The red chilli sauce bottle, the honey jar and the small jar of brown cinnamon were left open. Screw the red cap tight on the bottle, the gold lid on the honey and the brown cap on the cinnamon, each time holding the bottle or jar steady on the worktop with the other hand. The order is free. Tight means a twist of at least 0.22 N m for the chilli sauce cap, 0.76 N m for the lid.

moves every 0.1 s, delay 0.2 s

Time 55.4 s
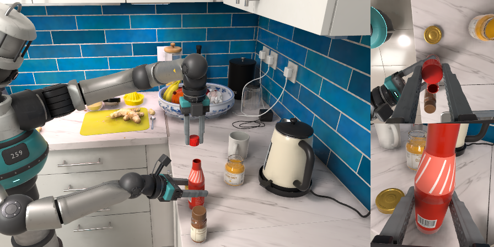C527 R510650425580540545549500413049e401623369 L505616433500600501598500518031e463579484

L503504473500501500500
L501503488
hold
hold
hold
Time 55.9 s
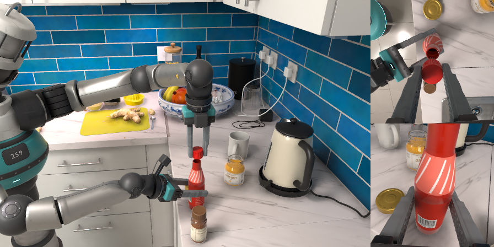C527 R510650424580540545549500413049e401623369 L506616418500600501599500517031e466575468

L500503505
L500506510
L500508510
L500509507
L500510504
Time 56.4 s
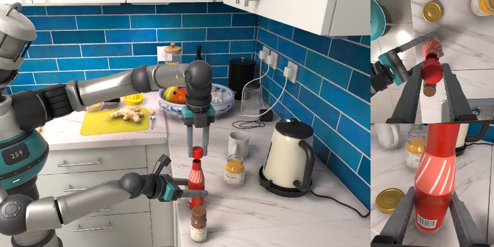C527 R510650424580540545549500413049e401623369 L506617420500600500599500517031e466576470

L500511501
L500511500
L500511500
L500507500
L500503500
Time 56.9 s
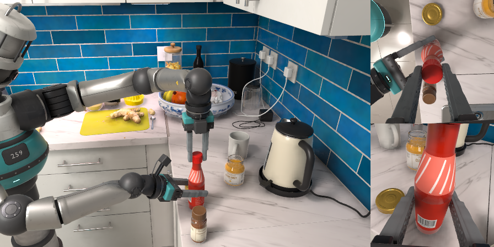C527 R510650424580540545549500413049e401623369 L506623422500600501599500517031e466579473

hold
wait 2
L500501500
L500502500
L500503500
L500503500
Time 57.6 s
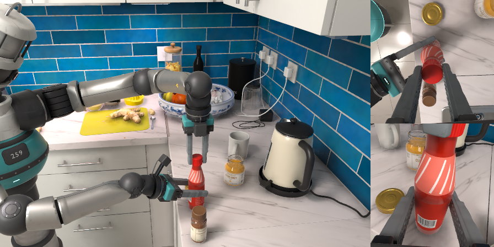C527 R510650425580540545549500413049e401623369 L506625422500600500599500517031e466580474

L500504500
L500504500500502500500
L500503500500513500500
L500503500500527500500
L500503500500538499500
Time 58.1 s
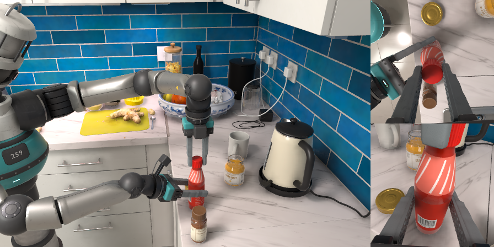C527 R510650424580540545549500413049e401623369 L506626422500600501599500516031e466581474

L500504500500545500500
L500504500501547500500
L500504501501548500500
L500503501501548500500
L501503501501548500500
